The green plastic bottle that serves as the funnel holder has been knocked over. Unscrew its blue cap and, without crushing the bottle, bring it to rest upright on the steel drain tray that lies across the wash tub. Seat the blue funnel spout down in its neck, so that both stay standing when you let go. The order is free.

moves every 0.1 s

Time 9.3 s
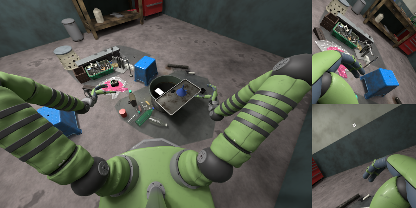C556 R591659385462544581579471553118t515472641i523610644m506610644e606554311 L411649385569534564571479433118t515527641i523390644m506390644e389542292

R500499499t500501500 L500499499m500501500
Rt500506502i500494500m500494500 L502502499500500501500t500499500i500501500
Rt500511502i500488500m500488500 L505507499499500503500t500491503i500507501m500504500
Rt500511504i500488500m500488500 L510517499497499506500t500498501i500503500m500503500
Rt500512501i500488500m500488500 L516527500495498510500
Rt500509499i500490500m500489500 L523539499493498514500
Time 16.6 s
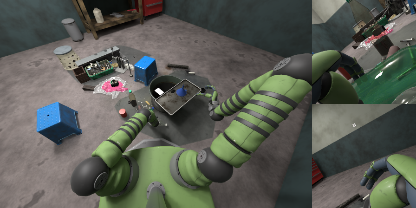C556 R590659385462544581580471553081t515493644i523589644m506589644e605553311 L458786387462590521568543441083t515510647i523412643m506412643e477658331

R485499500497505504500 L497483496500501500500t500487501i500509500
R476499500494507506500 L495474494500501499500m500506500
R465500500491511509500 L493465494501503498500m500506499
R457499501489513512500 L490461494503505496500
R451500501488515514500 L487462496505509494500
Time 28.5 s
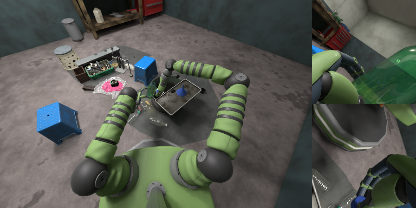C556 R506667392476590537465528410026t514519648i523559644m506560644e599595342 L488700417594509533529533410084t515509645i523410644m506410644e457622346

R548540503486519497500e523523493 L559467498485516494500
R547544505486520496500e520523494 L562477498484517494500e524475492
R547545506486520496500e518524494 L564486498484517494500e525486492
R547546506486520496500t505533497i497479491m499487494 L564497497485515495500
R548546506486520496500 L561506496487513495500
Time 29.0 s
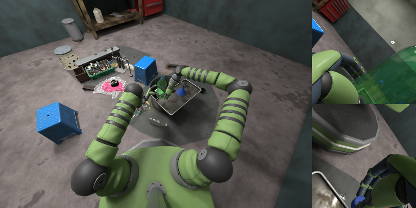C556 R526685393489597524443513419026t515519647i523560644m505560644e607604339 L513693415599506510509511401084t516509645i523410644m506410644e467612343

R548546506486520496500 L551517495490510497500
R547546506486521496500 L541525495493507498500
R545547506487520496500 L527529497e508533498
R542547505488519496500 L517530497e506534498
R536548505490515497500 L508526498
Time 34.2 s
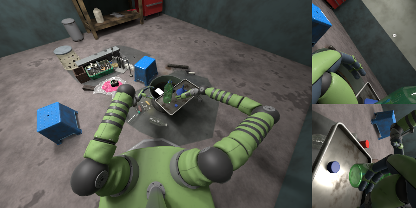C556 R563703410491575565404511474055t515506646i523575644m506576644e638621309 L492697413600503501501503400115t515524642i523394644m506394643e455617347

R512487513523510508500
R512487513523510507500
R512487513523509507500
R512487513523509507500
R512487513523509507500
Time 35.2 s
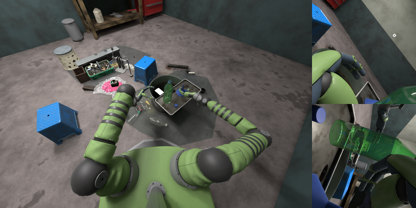C556 R572692421501529596400501500055t515506646i523575644m506576644e642651288 L492697413600503501501503400115t515524642i523394644m506394643e455617347

hold
hold
hold
hold
R499503502t500503500i500497500m500497500
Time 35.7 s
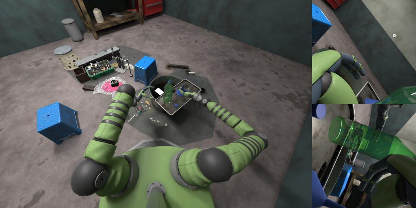C556 R572691422501526597400500501055t515506646i523575644m506576644e641656286 L492697413600503501501503400115t515524642i523394644m506394643e455617347

R499509506t500505501i500495500m500495500
R499518513t500505501i500495500m500495500
R499526519t500505500i500495500m500495500
R499532525i500496500m500495500
R499533529t500504500
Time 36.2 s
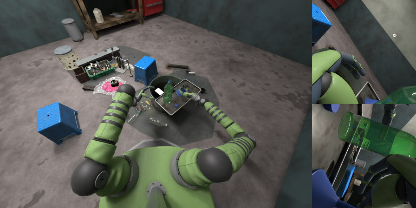C556 R572700428501526597400500501039t515514646i523568644m506568644e634668288 L492697414600503501501503400115t515524642i523394644m506394643e455617347

R498529530t500506501i499495499m500497499
R498523528500501500500t500501500i500499500m500499500
R499515522
R499509515m500501500
Ri500501500
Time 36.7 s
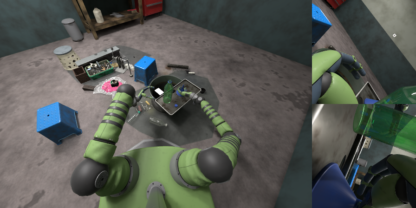C556 R572708438501526597400500501036t515515646i523566644m506567644e623679294 L492697413600503501501503400115t515524642i523394644m506394643e455617347

R500501504
R500499501
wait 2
Rt500503500i500497500m500498500
Rt500505500i500495500m500496500
Rt500505500i500495500m500496500
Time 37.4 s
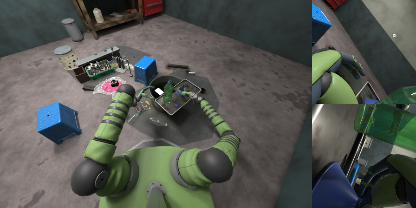C556 R572709439502526597400500502032t515518647i523564644m506565643e623679295 L492697413600503501501503400115t515524642i523394644m506394643e455617347

Rt500505500i500495500m500496500
Rt500505500i500495500m500496500
Rt500505500i500495500m500496500
Rt500505500i500498500m500496500
Rt500499500i499500500m500496500
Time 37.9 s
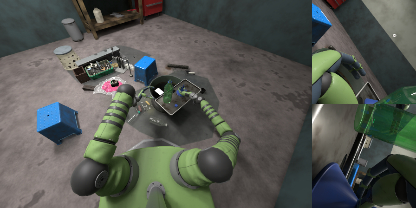C556 R572709439502526597400500502020t515524647i524558644m506559643e623679295 L492697413600503501501503400115t515524642i523394644m506394643e455617347

Rt500499500m500496500
Rm500495500
Rt500501500i500498499m501500500
Rt500513500i499492497m500498498
Rt501526499i498486495m500495497
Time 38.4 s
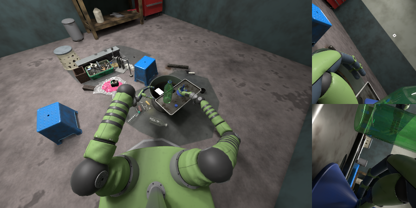C556 R572709439502526597400500502018t515524647i522557643m506556644e623679295 L492697413600503501501503400115t515524642i523394644m506394643e455617347

Rt502533497i498483493m499491496
R499498500
R500493500499500501500i498481492m500488495
R500486500497500502500
R500472500491501505500
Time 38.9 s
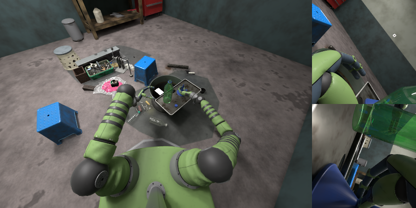C556 R572707439501527596400499502013t514528647i524555643m507557644e624678295 L492697413600503501501503400115t515524642i523394644m506394643e455617347

R499459501485503509500
R499449501480504512500t504525497i497486494m499488494
R497447500478504514500t505528497i496485494m498487494
R495449498478504514500t506530497i496484493
R493452497478504514500
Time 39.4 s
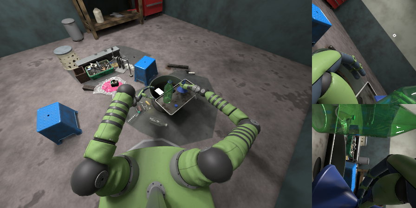C556 R572691438499549587402484508013t514528647i522555644m506556644e636646305 L492697413600503501501503400115t515524642i523394644m506394643e455617347

R490456496478503514500
R489458496477503514500
R489460496477503514500
R489459497478504514500
R490460497478504514500
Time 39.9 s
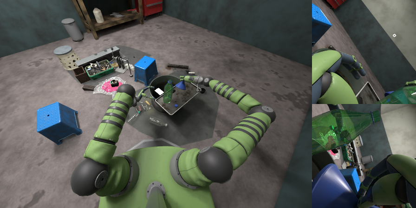C556 R567676436491573568407470520013t515528647i522556644m505556644e636622311 L492697413600503501501503400115t515524642i523394644m506394643e455617347

R489460497478504514500e492467510
R489461496478504514500e491473511
R490461496478504514500e490475511
R490462496478504514500
R490462497478504514500
